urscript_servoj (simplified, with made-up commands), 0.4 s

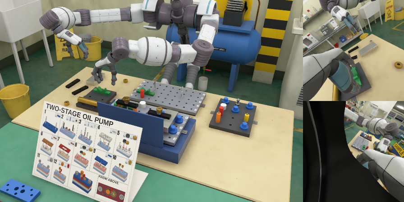R joints 115 69 -63 85 122 -100 -62, 671 -462 155, -15 0 -99, 4 100 0, 74, tips 22 11 154, 34 105 155, 9 105 155. L joints 120 9 -73 68 102 -73 -38, 806 -206 100, -2 -1 -100, 7 100 -1, 61, tips 21 -17 154, 33 -99 155, 9 -99 155. Torso joints 288. Base. Camera 2013 506 877, -78 -29 -55, -35 94 -1
right: servoj([2.0074, 1.2033, -1.1048, 1.4777, 2.1374, -1.7388, -1.0778])
right: rq_move(97)
right: set_thumb([0.022, 0.011, 0.154])
right: set_index([0.034, 0.105, 0.155])
right: set_middle([0.009, 0.105, 0.155])
left: servoj([2.0902, 0.1598, -1.2800, 1.1900, 1.7746, -1.2684, -0.6576])
left: rq_move(124)
left: set_thumb([0.021, -0.017, 0.154])
left: set_index([0.033, -0.099, 0.155])
left: set_middle([0.009, -0.099, 0.155])
set_torso([0.288])
set_base([0.000, 0.000, 0.0000])

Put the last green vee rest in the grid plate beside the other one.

right: servoj([2.0069, 1.2043, -1.1045, 1.4790, 2.1384, -1.7376, -1.0777])
right: rq_move(96)
right: set_thumb([0.022, 0.010, 0.154])
right: set_index([0.034, 0.106, 0.155])
left: servoj([2.0706, 0.0920, -1.2871, 1.1151, 1.7353, -1.2398, -0.6809])
left: set_thumb([0.021, -0.018, 0.154])
left: set_middle([0.009, -0.100, 0.155])
set_base([0.000, 0.000, -0.0002])
